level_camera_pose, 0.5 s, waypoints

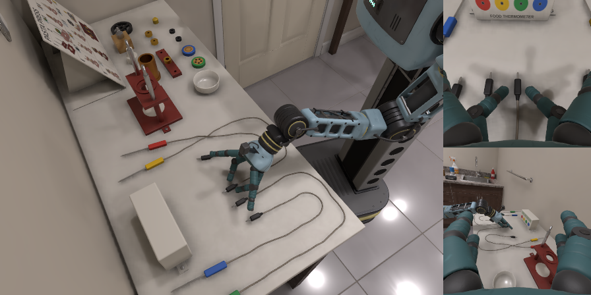R -85 410 832, 10 7 -99, -97 -20 -11, 112, tips 19 -66 131, 19 66 131, -19 66 131, -19 -66 131. L -9 718 368, -67 63 -40, -51 0 86, 112, tips 19 92 115, 19 -92 115, -19 -20 131, -19 20 131. Base. Camera 757, -4 83 56, 100 5 0
R479602458510507401403480489112t500500500i500500500m500500500r500500500 L498680342433563460449500586112t500500500i500500500m500500500r500500500 B500500500

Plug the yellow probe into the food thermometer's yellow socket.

L498682342t500500499
